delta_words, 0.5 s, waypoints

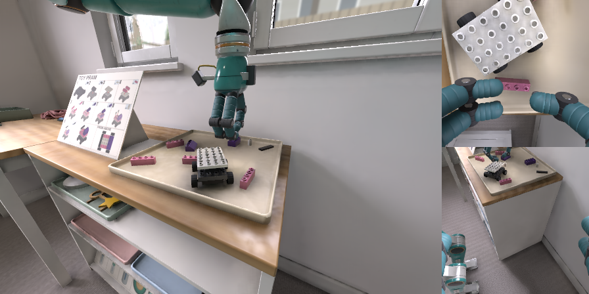R 402 -80 -71, -51 52 68, 78 -5 62, 126, tips 0 -75 146, 12 74 147, -12 74 147. L 26 97 308, 4 100 6, 42 -7 90, 23, tips 0 22 129, 12 -19 131, -12 -19 130. Base. Head 38 22. Camera 214, 0 37 93, 100 0 0

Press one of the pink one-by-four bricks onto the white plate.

R right 0 L right 25 down 8 near 3 tipnear 2 ccw 40 tipright 3 close 2t500499500i500501500m500501500 B500500500
